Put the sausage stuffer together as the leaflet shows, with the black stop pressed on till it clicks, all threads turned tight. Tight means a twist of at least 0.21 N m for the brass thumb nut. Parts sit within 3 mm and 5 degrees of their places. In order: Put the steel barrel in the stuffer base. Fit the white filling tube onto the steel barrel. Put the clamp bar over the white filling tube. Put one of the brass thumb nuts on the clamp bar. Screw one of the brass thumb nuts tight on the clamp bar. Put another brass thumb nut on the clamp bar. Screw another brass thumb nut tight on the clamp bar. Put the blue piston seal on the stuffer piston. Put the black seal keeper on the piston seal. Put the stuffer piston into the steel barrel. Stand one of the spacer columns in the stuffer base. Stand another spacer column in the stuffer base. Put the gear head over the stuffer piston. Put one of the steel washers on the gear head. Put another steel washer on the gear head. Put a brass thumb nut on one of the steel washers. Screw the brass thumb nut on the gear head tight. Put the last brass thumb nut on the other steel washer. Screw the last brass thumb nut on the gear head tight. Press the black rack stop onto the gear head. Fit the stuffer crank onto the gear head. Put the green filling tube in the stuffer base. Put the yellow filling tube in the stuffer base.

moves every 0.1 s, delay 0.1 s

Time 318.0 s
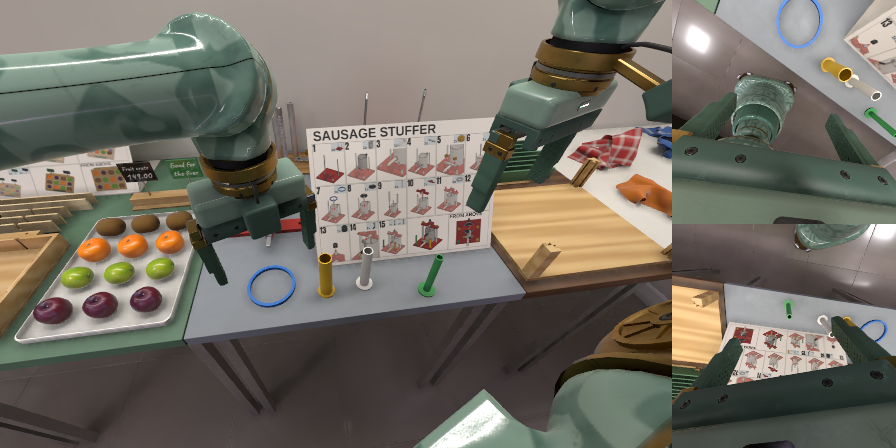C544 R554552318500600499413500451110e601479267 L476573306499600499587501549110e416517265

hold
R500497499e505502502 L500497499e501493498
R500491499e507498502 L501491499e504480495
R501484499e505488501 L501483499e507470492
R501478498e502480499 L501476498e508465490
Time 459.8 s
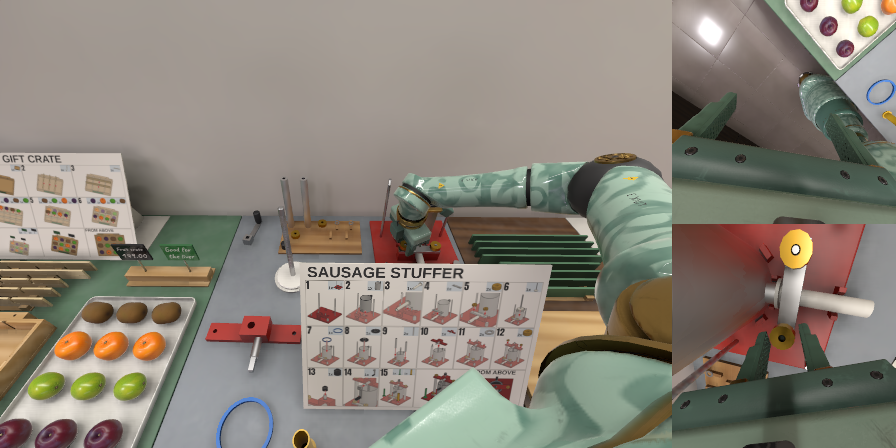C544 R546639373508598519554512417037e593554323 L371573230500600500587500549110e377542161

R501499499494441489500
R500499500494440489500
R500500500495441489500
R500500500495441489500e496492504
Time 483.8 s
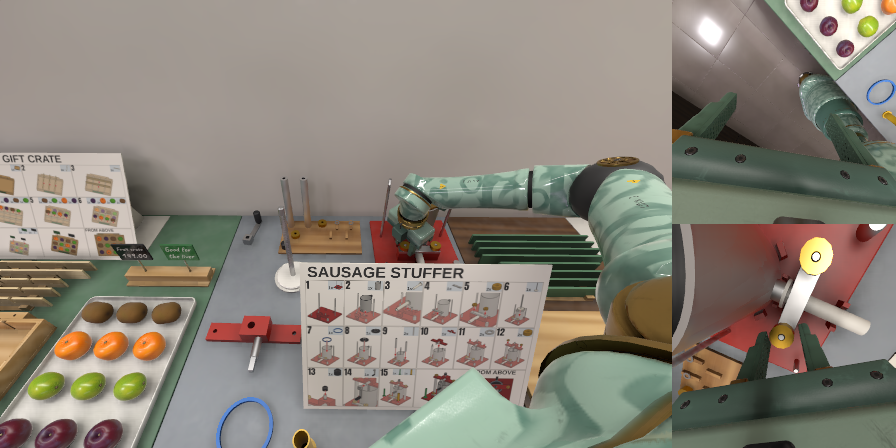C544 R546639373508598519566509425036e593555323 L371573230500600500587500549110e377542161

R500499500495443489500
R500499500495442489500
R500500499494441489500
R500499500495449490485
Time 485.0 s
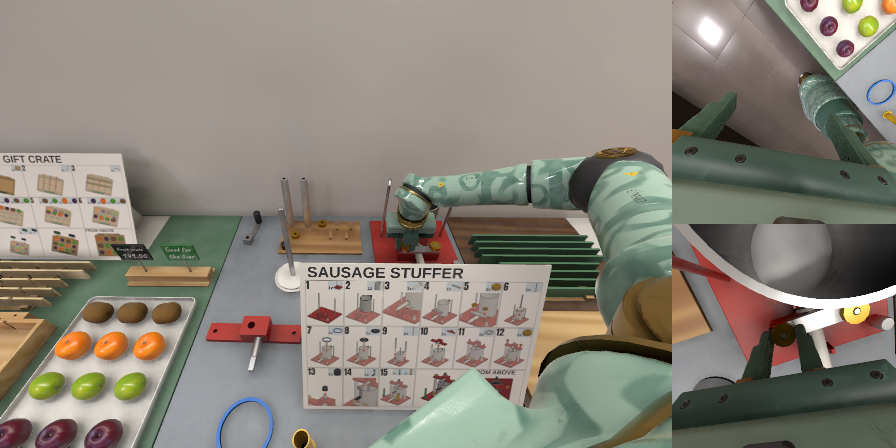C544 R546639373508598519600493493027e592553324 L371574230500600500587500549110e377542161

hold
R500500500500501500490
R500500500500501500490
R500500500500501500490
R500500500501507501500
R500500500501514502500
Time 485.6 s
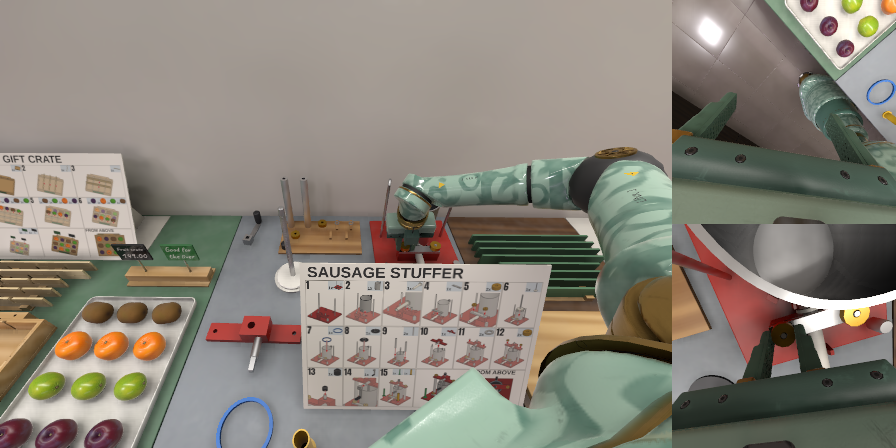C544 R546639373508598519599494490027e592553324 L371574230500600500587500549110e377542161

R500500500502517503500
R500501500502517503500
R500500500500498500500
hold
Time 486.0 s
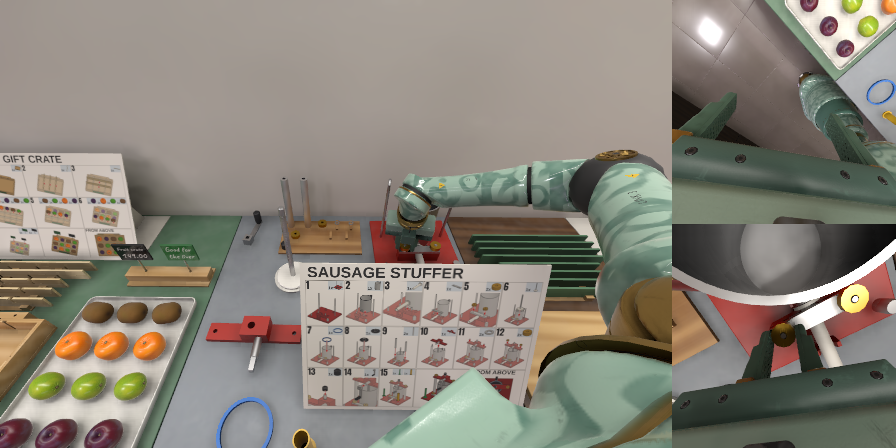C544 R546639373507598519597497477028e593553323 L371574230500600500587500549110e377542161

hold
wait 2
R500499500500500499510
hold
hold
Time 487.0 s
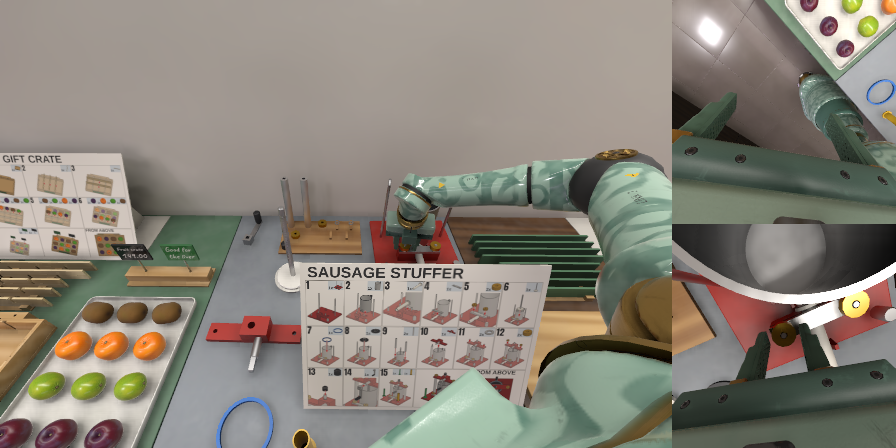C544 R546638373508598519598496481037e593553323 L371574230500600500587500549110e377542161

R491477496
R481469494499499501489
R465468493499498501500
R451471493499497501500
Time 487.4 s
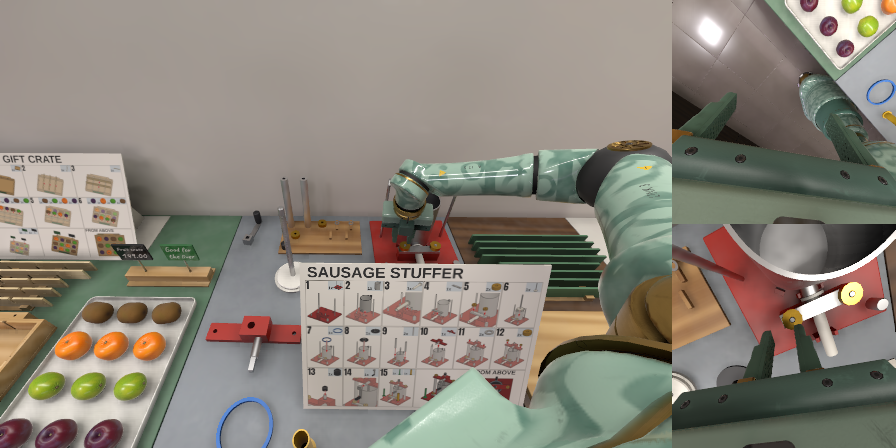C544 R538627371507598519598497482026e592549325 L371573230500600500587500549110e377542161

R443474491499497501500
R441476488498497501500
R441479484499496501500e460492517
R441482480499495501500
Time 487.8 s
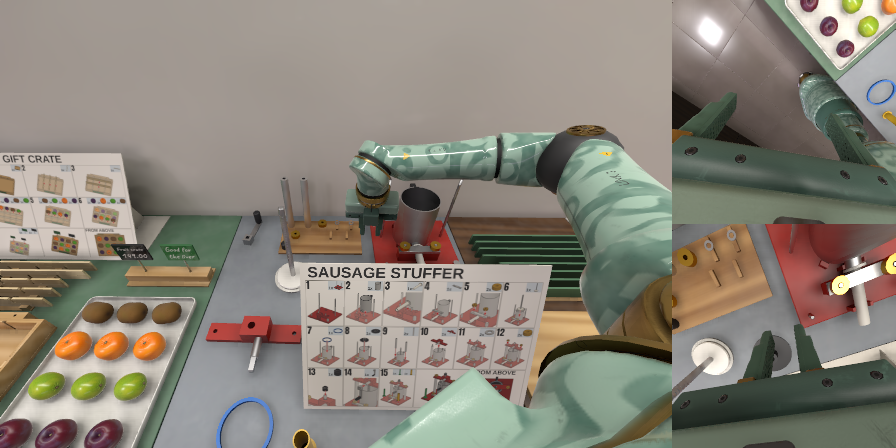C544 R513617366504598517599498488026e577547332 L371574230500600500587500549110e377542161

R443486476500495501500
R443489473500495501500
R444493469500494501500
R446496466501494502500
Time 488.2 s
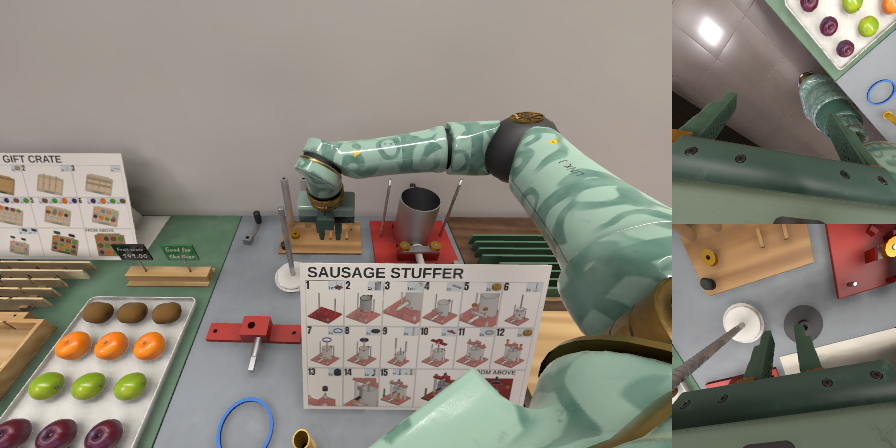C544 R489612355503598517600498495026e558546336 L371574230500600500587500549110e377542161

R449500462502494502500
R451503459502494501500
R454506457502494501500
R457509455503495501500
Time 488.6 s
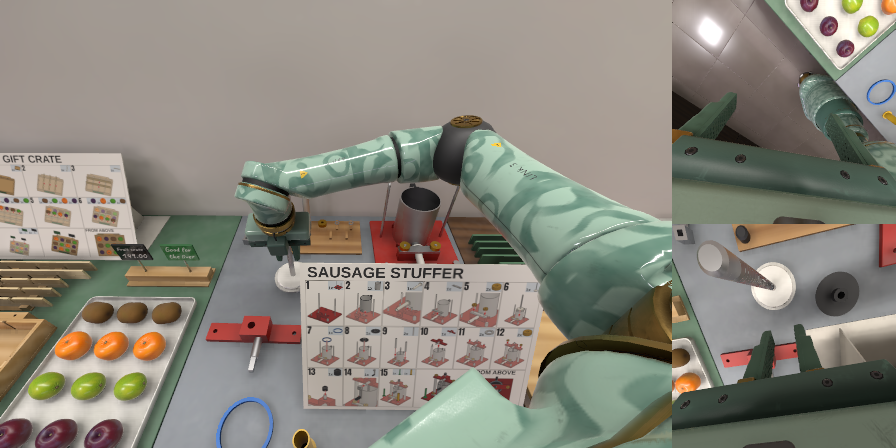C544 R468613338500598520600499504026e539548335 L371574230500600500587500549110e377542161

R461512453504495501500
R464515450505494501500
R469517448505494502500e455505482
R473519446506494502500e455499479
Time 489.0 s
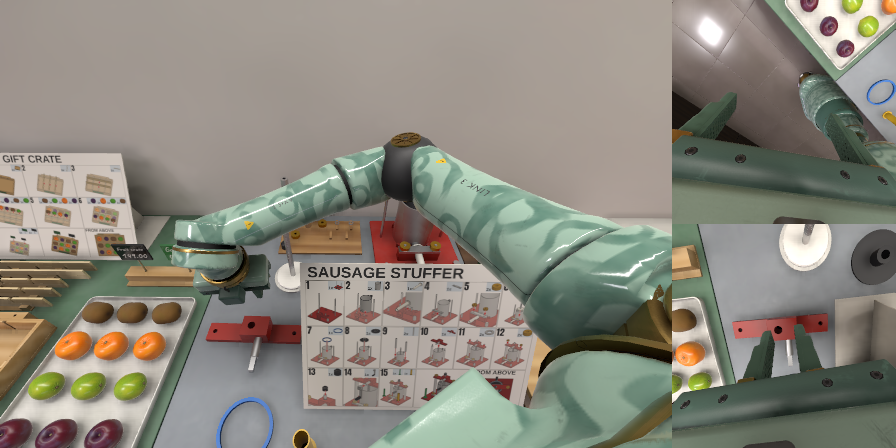C544 R453620317497596527599500512026e520551329 L371574230500600500587500549110e377542161

R478520445506495502500e454496475
R482522445507495503500e455498471
R488524446507495503500e459506468
R493526445507495502500
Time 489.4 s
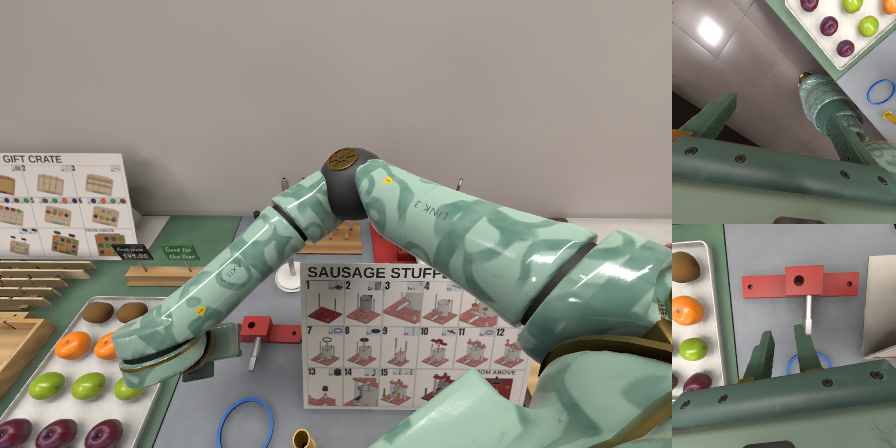C544 R445630295493593537598501519026e500551317 L371574230500600500587500549110e377542161

R497525450507496502500
R500522456507497503500
R502516468505498502500
R502510480503498501500
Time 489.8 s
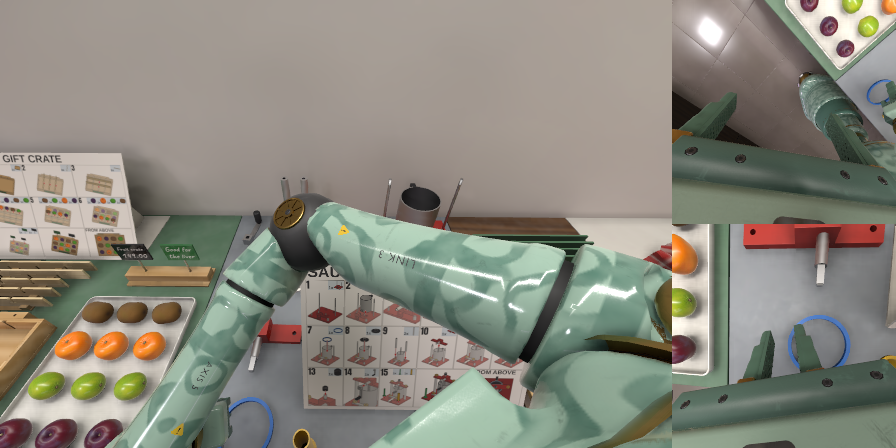C543 R445639277488588545597501523026e489558303 L371573230500600500587500549110e377542161

R501505491
hold
hold
R501507499
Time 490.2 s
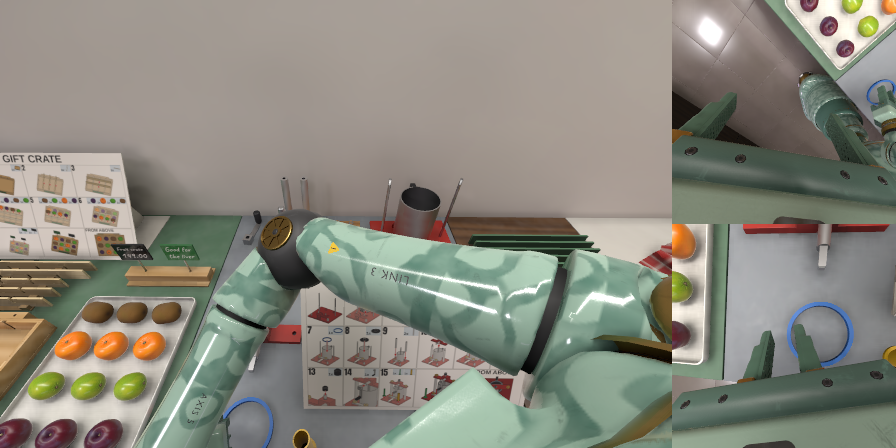C544 R445640274488588546597501524026e488559301 L371573230500600500587500549110e377542161

R501515497499500499500
R501522497
R501525497499500499500
R501523498
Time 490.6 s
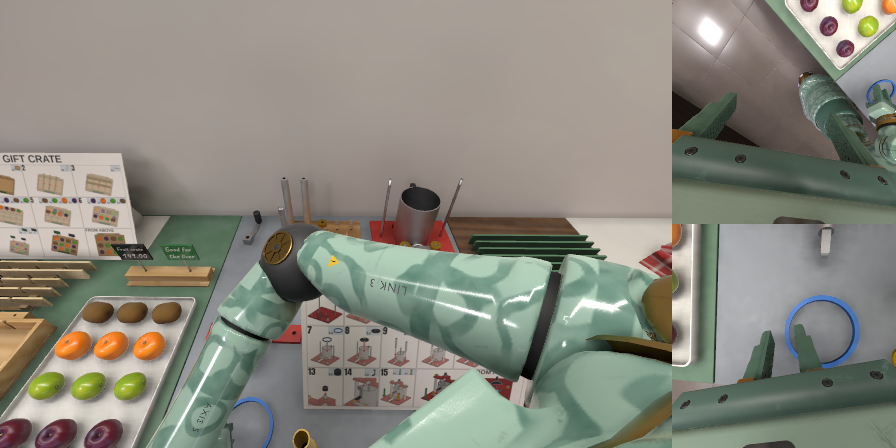C544 R445649273489589545597500524026e489565298 L371573230500600500587500549110e377542161

R501517499
R501509500
hold
hold
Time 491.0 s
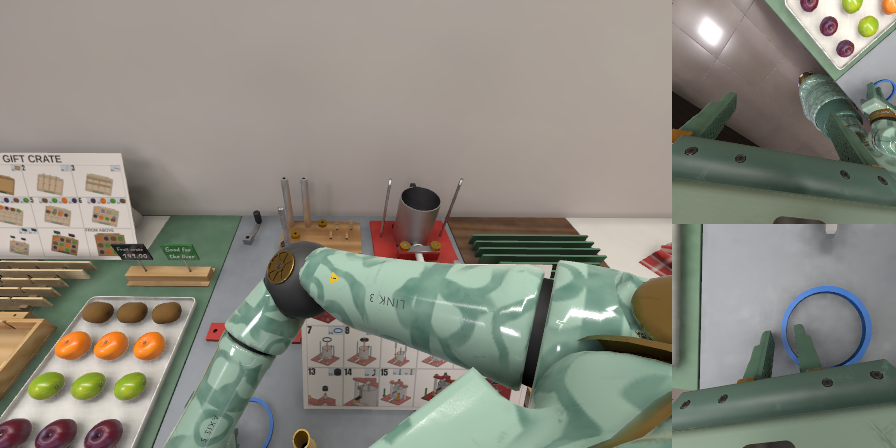C544 R445654273489589545597500524026e489569297 L371573230500600500587500549110e377542161

R500499500500500500474
hold
hold
hold
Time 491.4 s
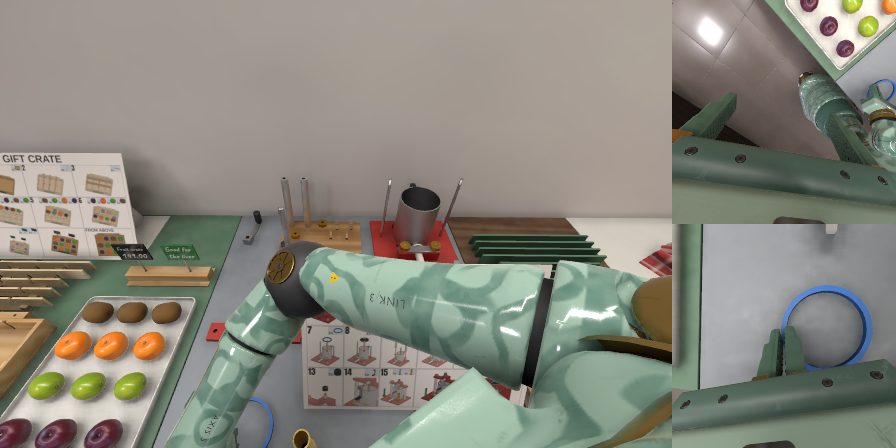C544 R445654273489589545597500524005e489568297 L371573230500600500587500549110e377542161

hold
hold
R500493500
R500485501
R501473505500498500500
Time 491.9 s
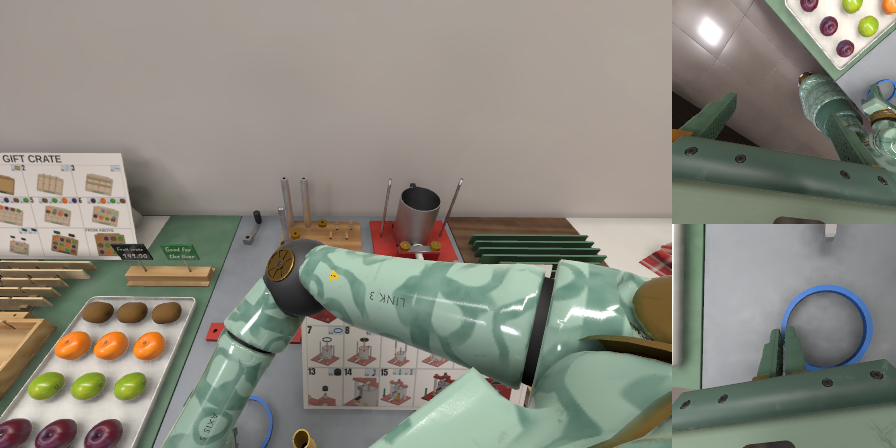C544 R445651273489589545597500524005e489566298 L371573230500600500587500549110e377542161

R501463512500496500500
R501454521500492500500
R502449529501489500500
R503448534501487499500
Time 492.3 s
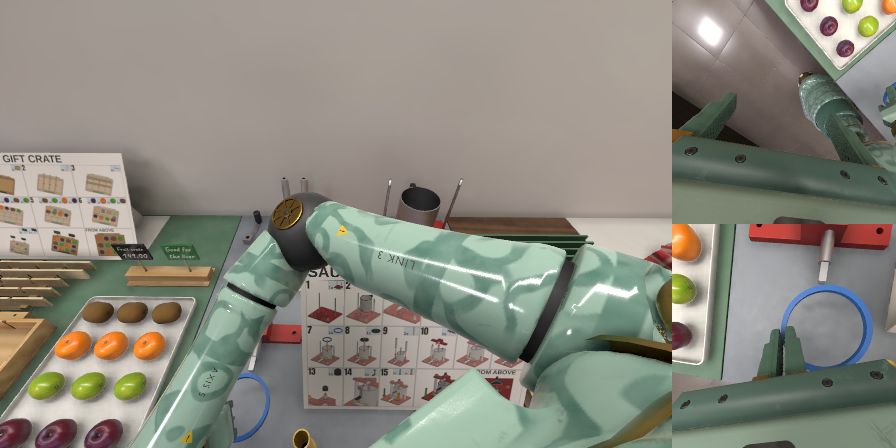C544 R446633281484589543594500535005e492552309 L371573230501600500587500549110e377542161

R504448536500485499500
R506450536500483500500
R507450538500482500500
R509452540500480500500
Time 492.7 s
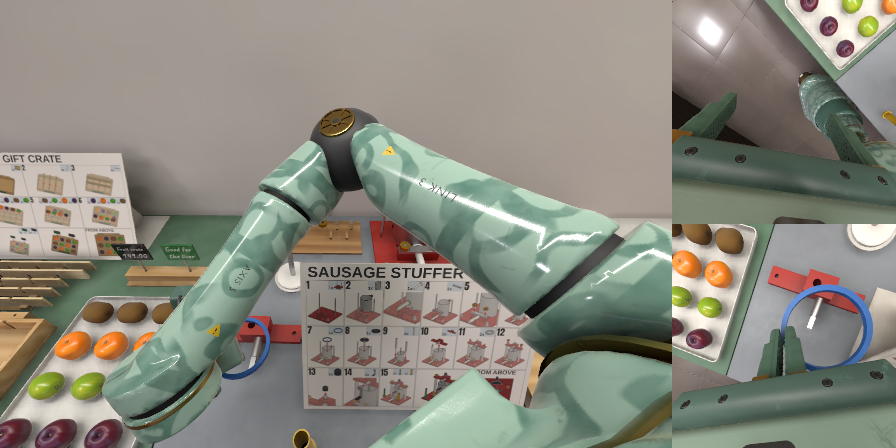C544 R448611296474589538583500556005e507534323 L371573230501600500587500549110e377542161

R510455541500479500500
R512458544500476500500
R513461545500475500500
R515465547500474500500
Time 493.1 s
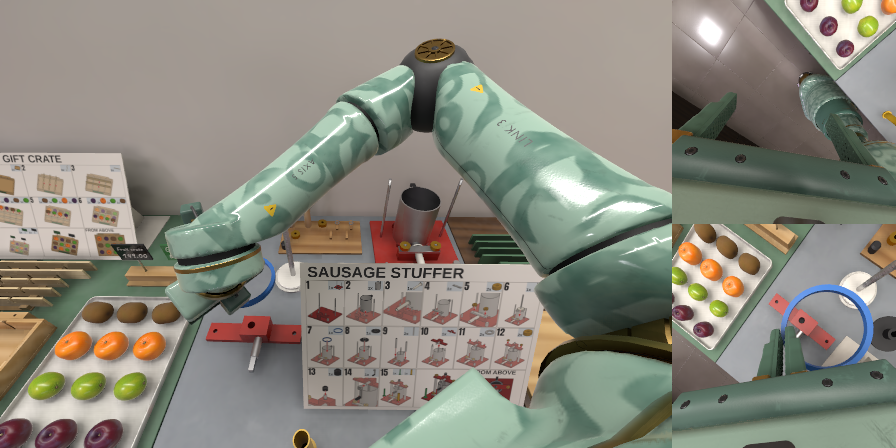C544 R453593313462589527559501581005e533523333 L371573230501600500587499549110e377542161

R518470549500473500500
R521477551500472500500
R523485551500472500500
R522497545500476499500
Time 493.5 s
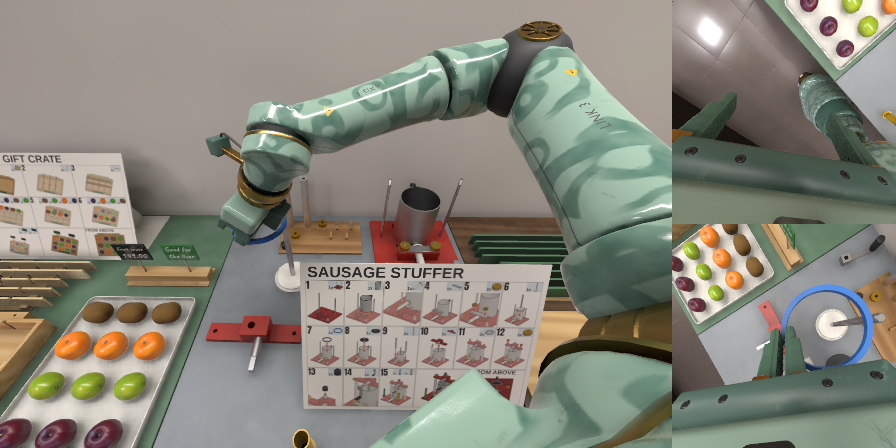C544 R461582334454588510523502597005e557523335 L371573230501600500587500549110e377542161

R520506537500482500500
R515508526500488500500
R510506515500493500500
R505503506500496499500
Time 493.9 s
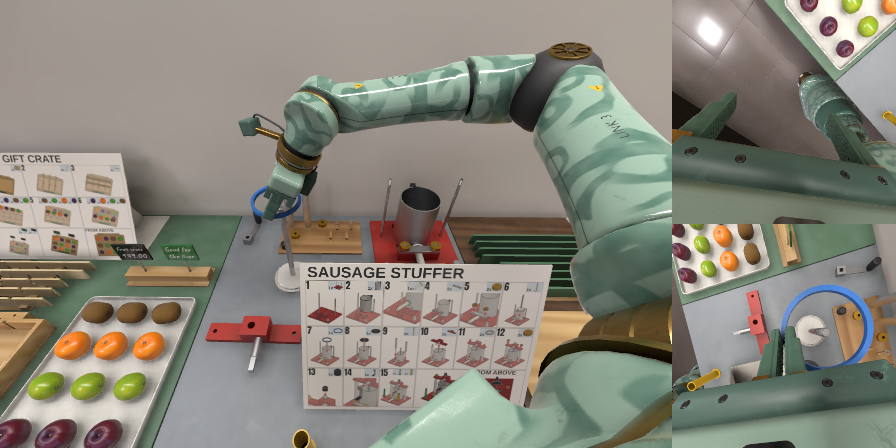C544 R467584346452588501504502600005e564527334 L371573230500600500587500549110e377542161

R502502501
hold
hold
R501505499501500501500
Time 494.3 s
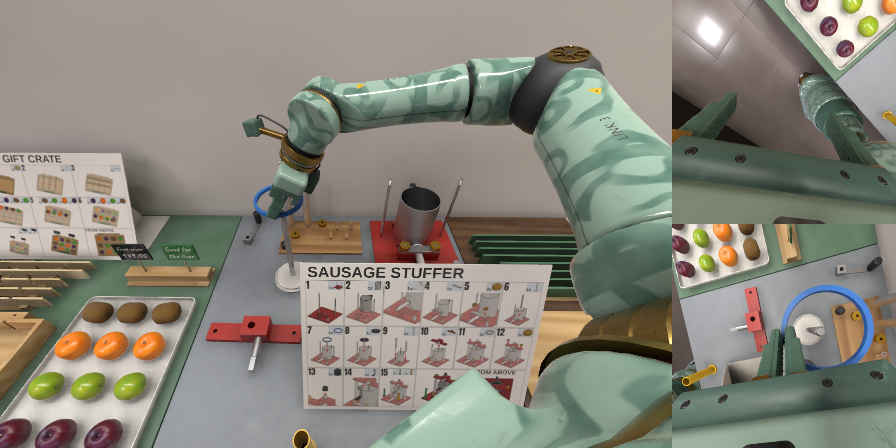C544 R468585347453588500503502600005e564527335 L371573230500600500587500549110e377542161

R502513498501500502500
R502527498
R502539499500500501500
R501548499500500501500
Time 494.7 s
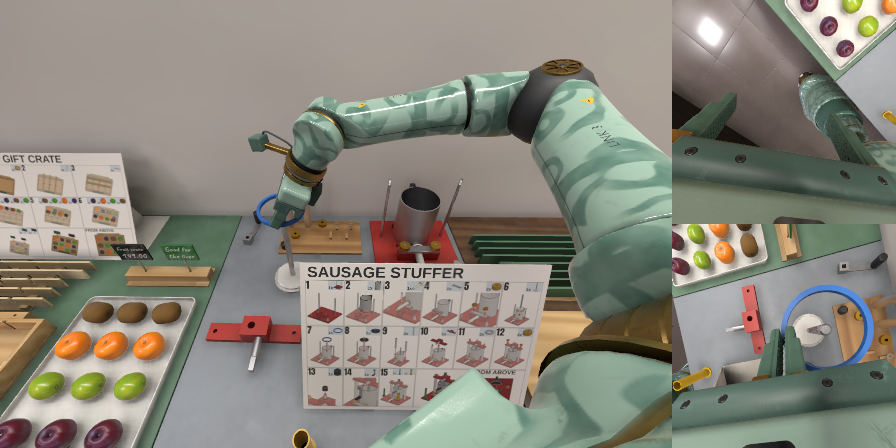C544 R468596347451587500503501600005e564533335 L371573230500600500587500549110e377542161

R501553499e494524502
R501555499
R501555499
R501555499
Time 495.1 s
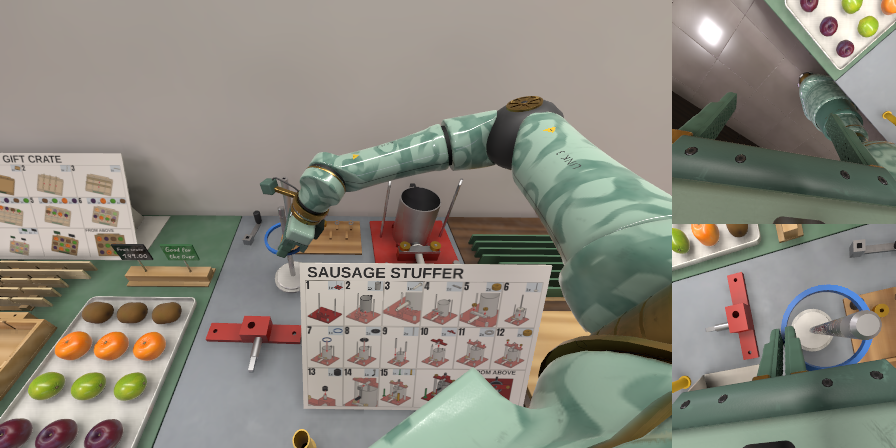C544 R468619347451587500503501600005e561544336 L371573230500600500587500549110e377542161

R501554499
R501551499
R501545499
R501533499
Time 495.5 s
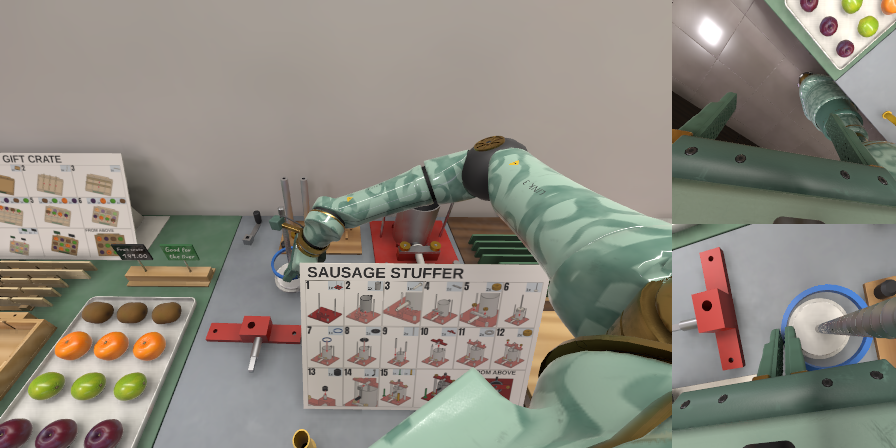C544 R468640346451587500503501600005e557557335 L371573230500600500587500549110e377542161

R501520500
R500509500
R500503500500500500500
hold
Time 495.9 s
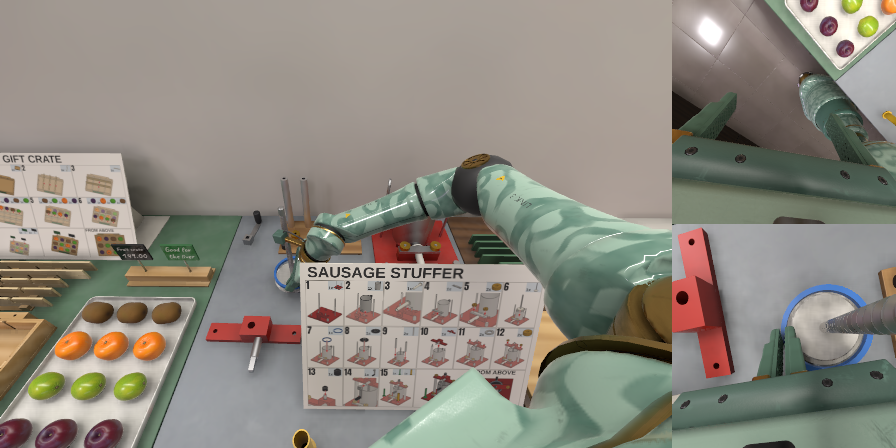C544 R468646347451587501503501600005e555561334 L371573230500600500587500549110e377542161

hold
hold
R500501501
R499503502
R499504502
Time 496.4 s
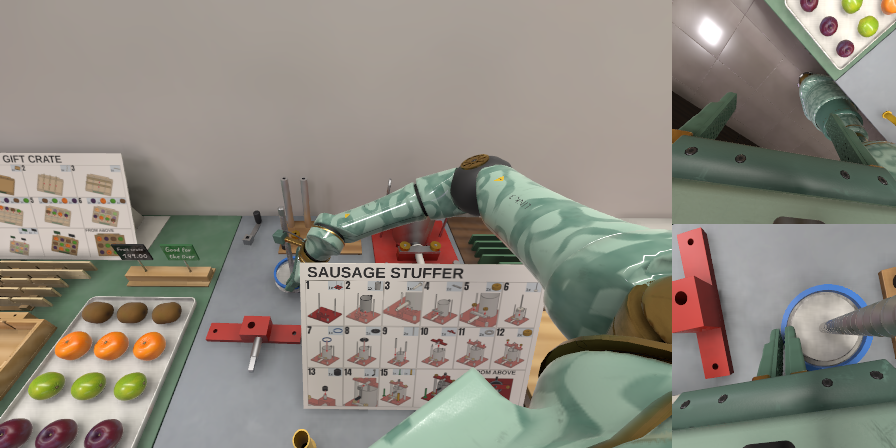C544 R468647347451587501503501600005e555561334 L371573230500600500587500549110e377542161

R499505502
R500505500
R500505500
R500505500
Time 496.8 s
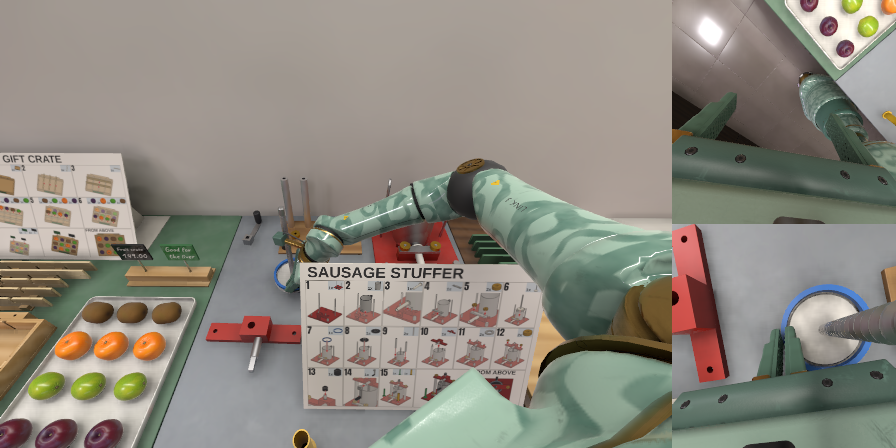C544 R468649348451587501503501600005e554562333 L371573230500600500587500549110e377542161

R500505500
R501500500
hold
R500500500
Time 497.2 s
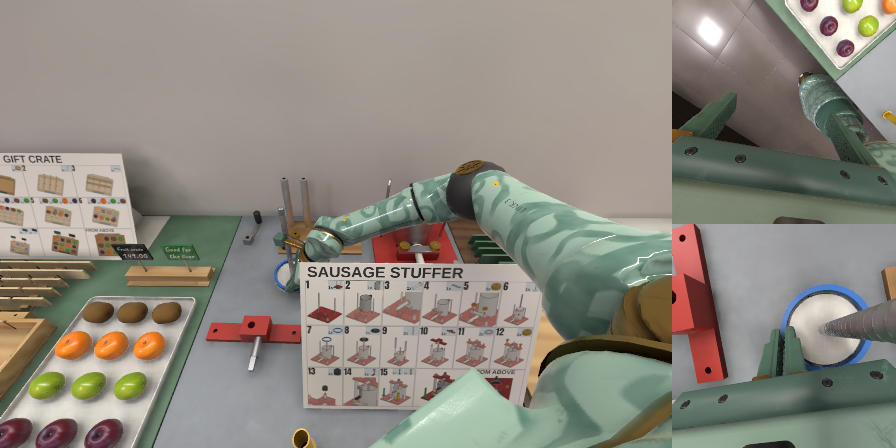C544 R468649347451587501503501600005e554563333 L371574230500600500587500549110e377542161

hold
hold
hold
R500499500
R500498500499500500511
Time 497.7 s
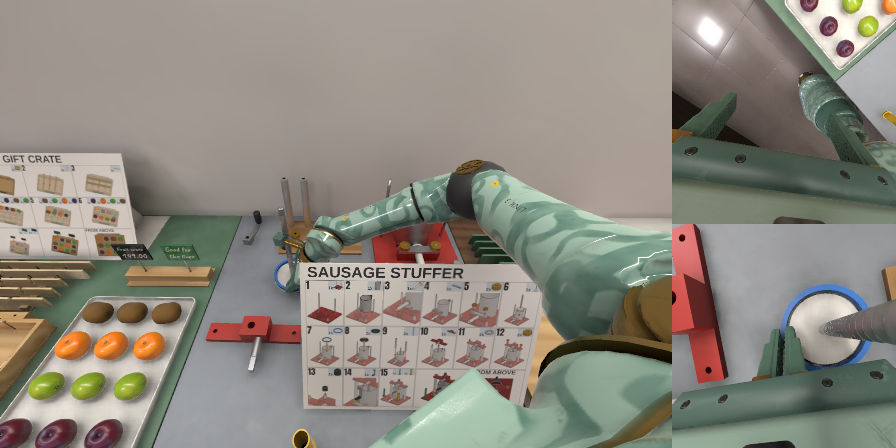C544 R468649347451587501503501600005e554563333 L371573230500600500587500549110e377542161

hold
hold
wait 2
R501495500
R503489500
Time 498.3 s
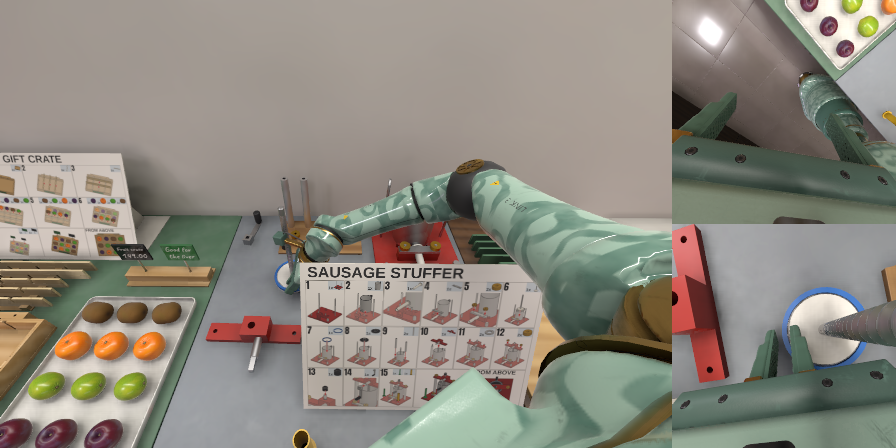C544 R468648348451587500503502600016e554562333 L371573230500600500587500549110e377542161

R505482500
R508478500
R513473501
R516469500
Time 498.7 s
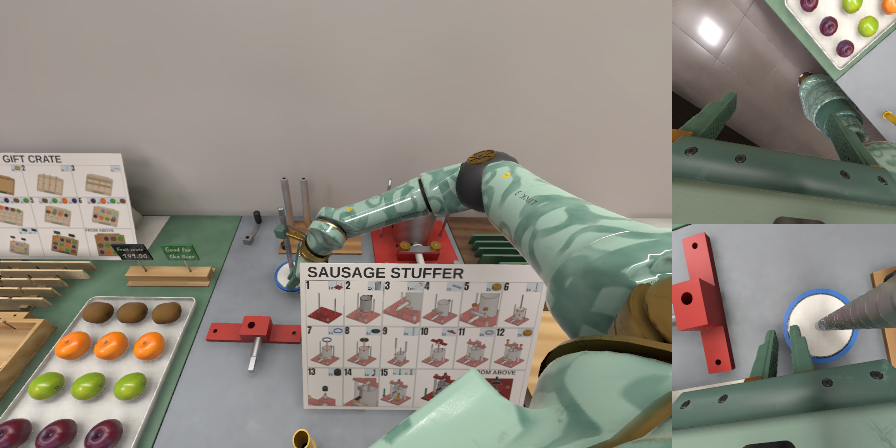C544 R471641348451587500503502600016e560556334 L371574230500600500587500549110e377542161

R518467500
R520470500500498501539
R526486499499490505500
R532503498498482509500
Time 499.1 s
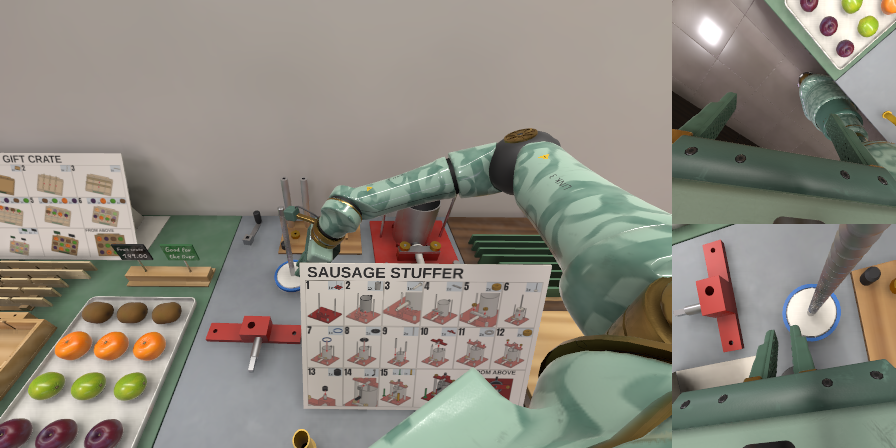C544 R479628348449586499501501600046e572550333 L371574230501600500587500549110e377542161

R537514498497478512500
R538517499497477514500
R536517498496478514500e522528483
R532515498496480513500
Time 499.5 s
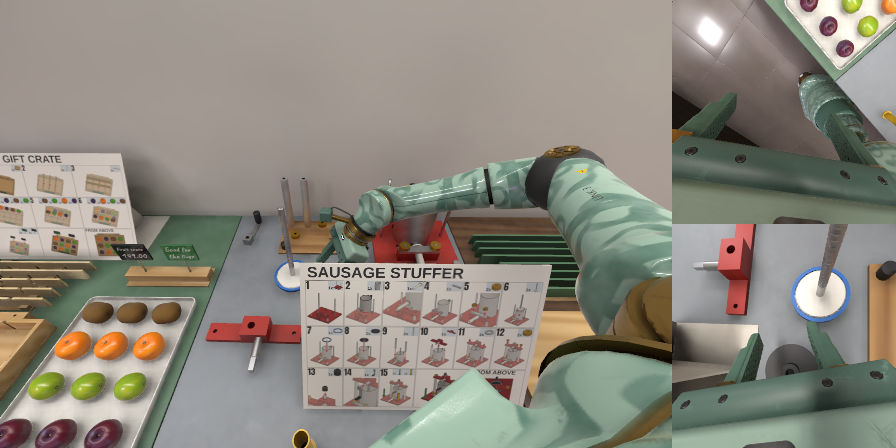C544 R494634347439576480470502595055e584560327 L371573230500600500587500549110e377542161

R525511498497485510500
R516507499498490506500
R508503499499494503500
R503501499
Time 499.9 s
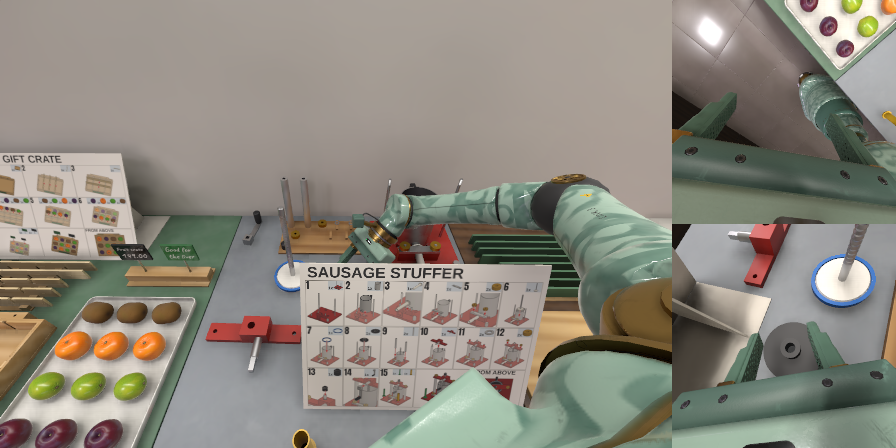C544 R503638347435568465452500588055e584564325 L371573230500600500587500549110e377542161

hold
hold
R500500500
Re498496502
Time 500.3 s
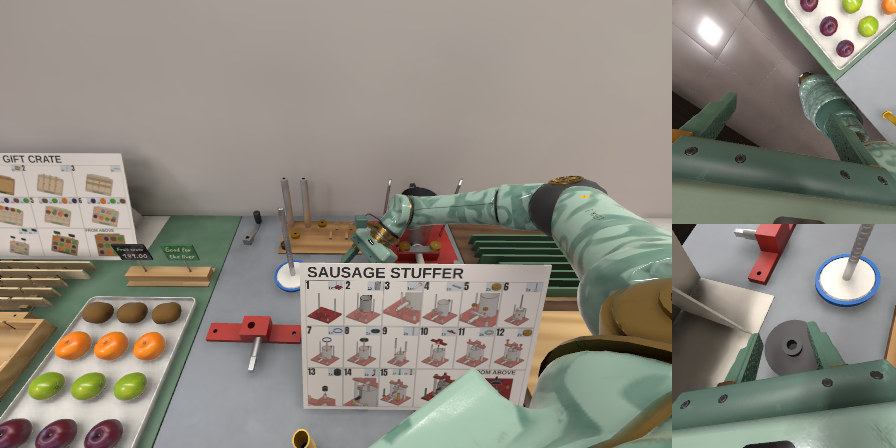C544 R503638347435567464451500587055e584564325 L371574230500600500587500549110e377542161

Re496491505
Re495486507
R500499500e493486508
Re492486508
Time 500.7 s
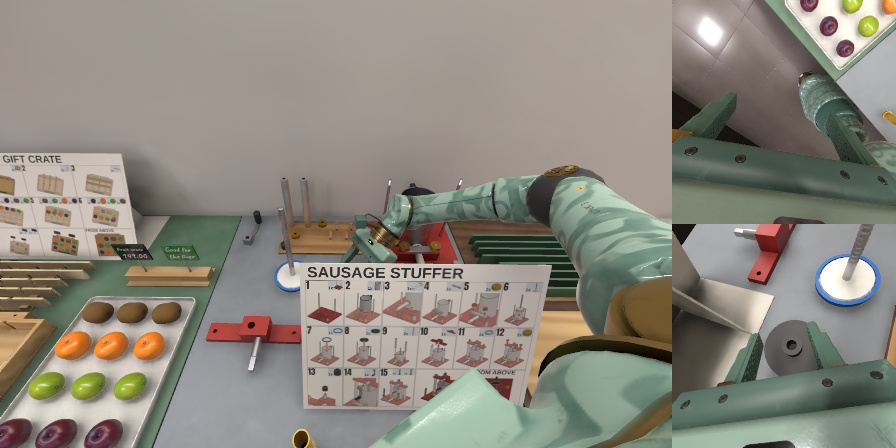C544 R503638347435567464451500587055e582560327 L371574230500600500587500549110e377542161

Re491486508
Re491486507
Re492488506
hold
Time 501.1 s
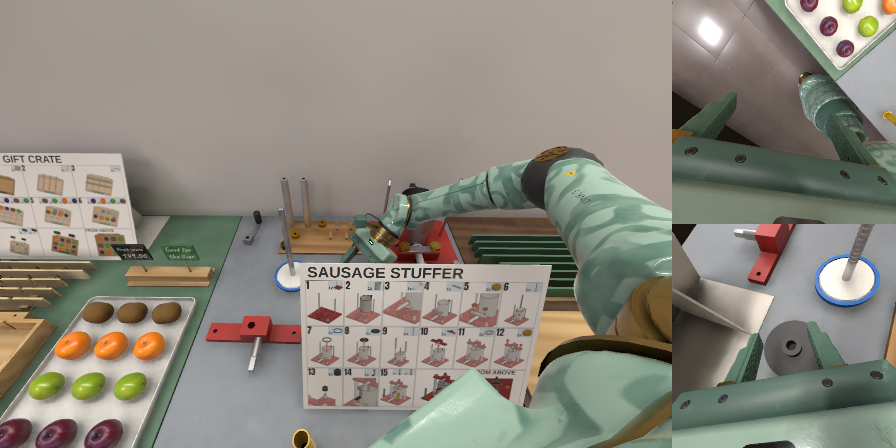C544 R503638347435567464452500588055e579554330 L371574230500600500587500549110e377542161

hold
hold
hold
R501506500
R501514501
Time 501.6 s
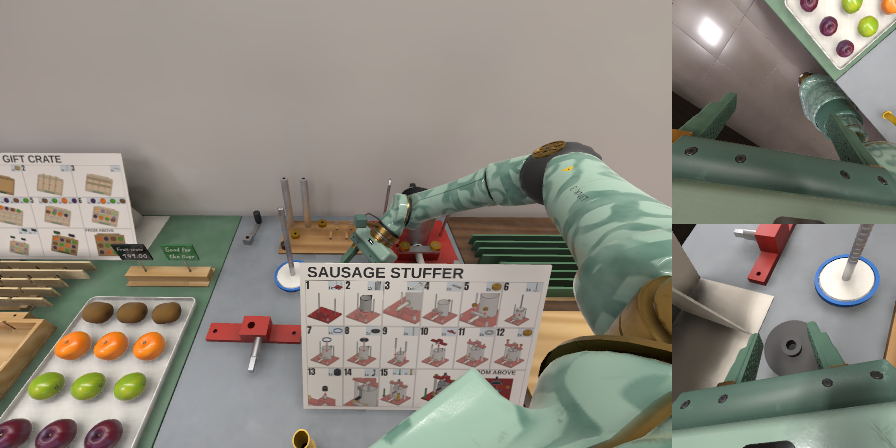C544 R503638347435567464452500588055e578554330 L371573230500600500587500549110e377542161

R501521502
R500525502501500501500
R500523500
R500517499501500500500
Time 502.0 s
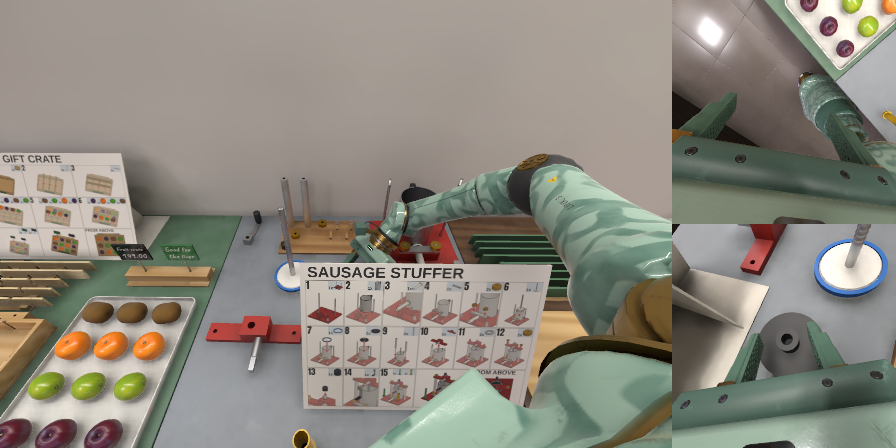C544 R504647348435567464451499587055e575561330 L371573230500600500587500549110e377542161

R500509500
hold
R500500500500500500500
R500499500500500500460
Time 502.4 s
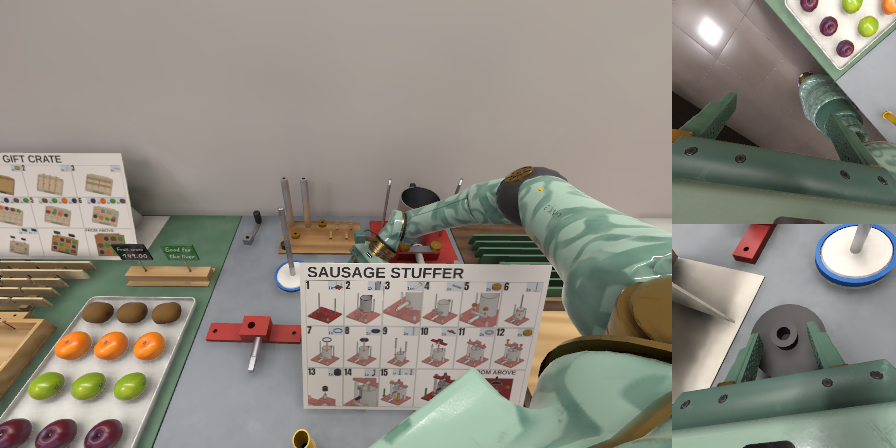C544 R503651348435568465451499587055e573563330 L371573230500600500587500549110e377542161

R500499500500500500460
R501499500500500500460
R501500499500500500472
hold
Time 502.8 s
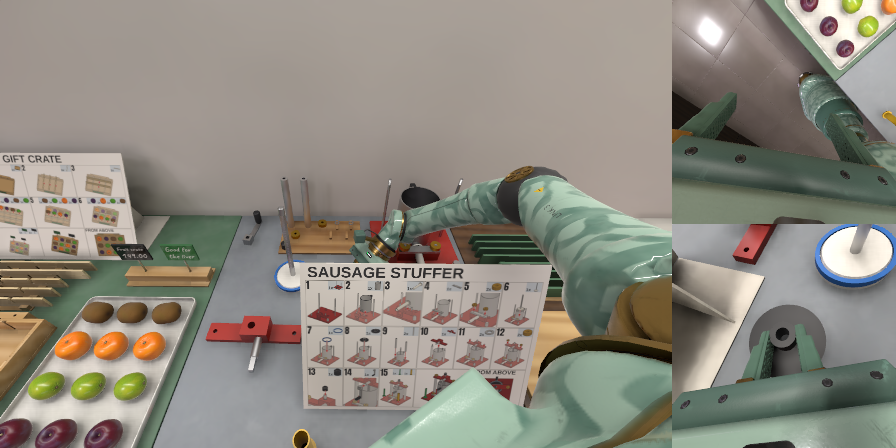C544 R504651348435568464451499587028e574563330 L371573230500600500587500549110e377542161

hold
R500500500
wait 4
R500494500
R500487501
R499475502500501500500
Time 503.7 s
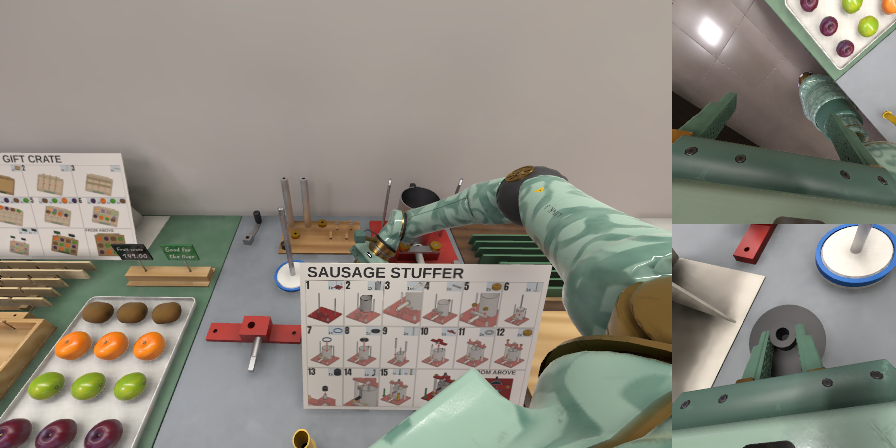C544 R504649348435568465451499587028e575561330 L371573230500600500587500549110e377542161

R497465505500502500500e510474503
R494455510500504500500
R491448514500505500500
R490445516500506500500
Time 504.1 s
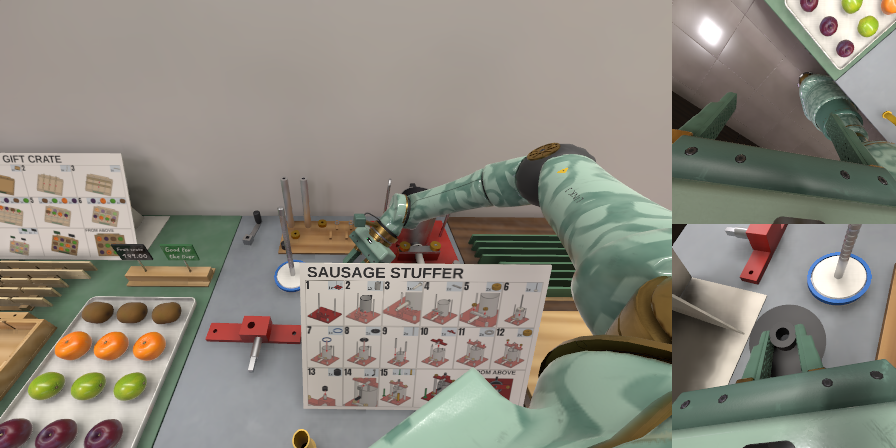C544 R502633351434568468456499590028e580549331 L371573230500600500587500549110e377542161

R489445517500507500500
R489446517500507500500
R489445517500507500500
R489445517500507500500
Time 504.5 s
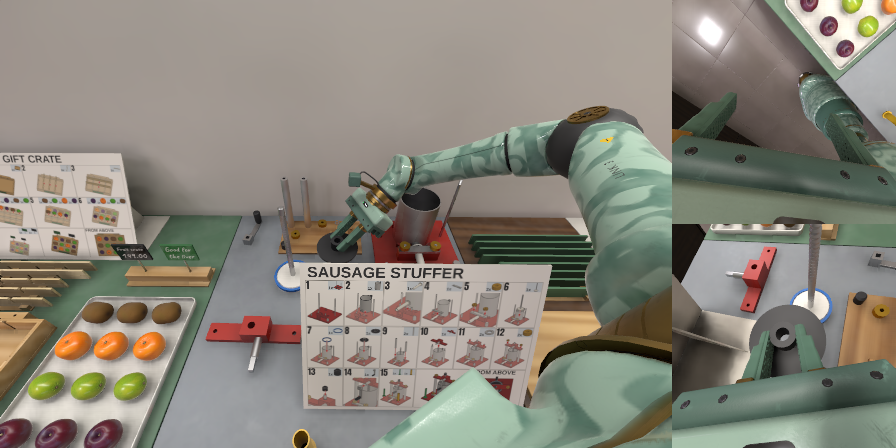C544 R497610358431568475465499594028e583538330 L371573230500600500587500549110e377542161

R489446517500506500500
R491452515500506500500
R492460512500505500500
R494472508500504500500
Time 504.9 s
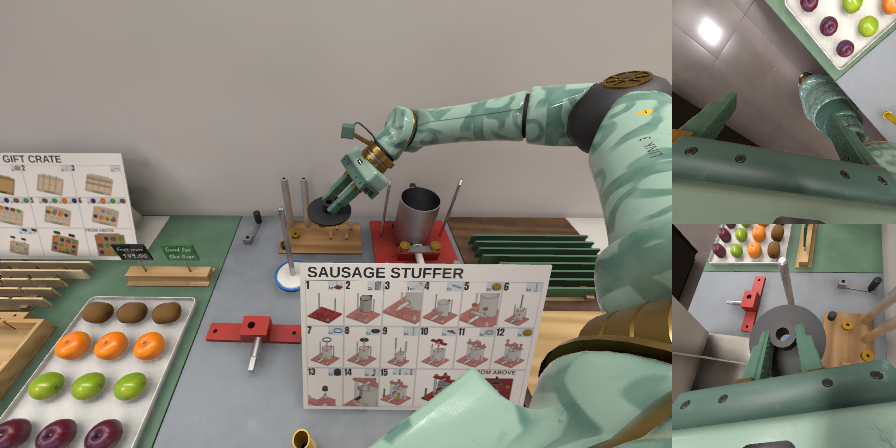C544 R493589364429568481473499596028e583530329 L371573230500600500587500549110e377542161

R497482506
R499491502
hold
hold
